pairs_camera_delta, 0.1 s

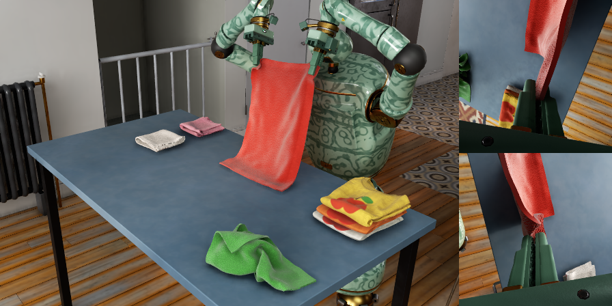R 98 -323 1790, -8 99 -7, -71 -10 -70, 3. L 267 -259 1608, -30 94 14, 71 12 69, 3. Base. Camera 1553, 0 -92 -40

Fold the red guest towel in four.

R: position x=+0 y=+0 z=+0 rotation rx=-0.1 ry=+0.0 rz=+0.1 grip=+1 | L: position x=+0 y=+0 z=+0 rotation rx=-0.1 ry=+0.0 rz=+0.1 grip=-3 | base forward=-51 left=+0 turn_left=+0.0
